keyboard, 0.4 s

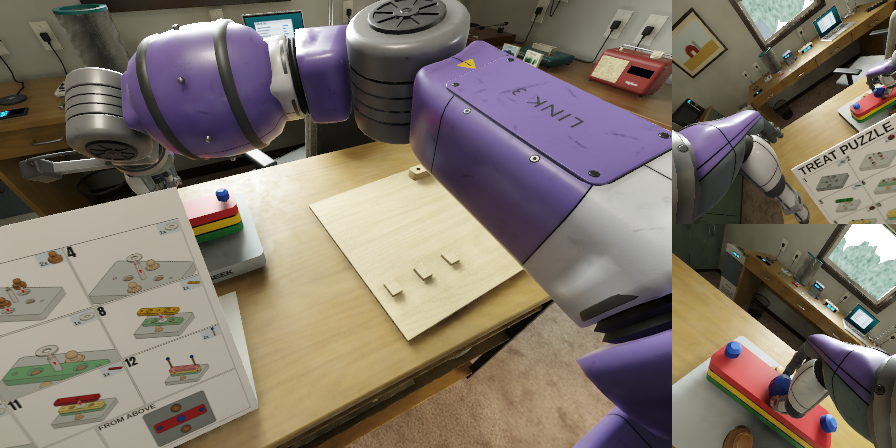R -290 321 356, 1 100 0, -49 0 87, 15, tips 16 26 124, 15 69 125, 7 44 63, -10 43 56. L -512 92 44, 0 100 0, 46 0 -89, 96, tips 15 12 123, 21 -106 124, 4 -106 125, -13 -107 122. Base. Head -27 45. Camera 440, 0 71 70, 100 0 0

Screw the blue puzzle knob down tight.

R> thumb -1 -27 9 index -4 27 9 middle 0 -1 0
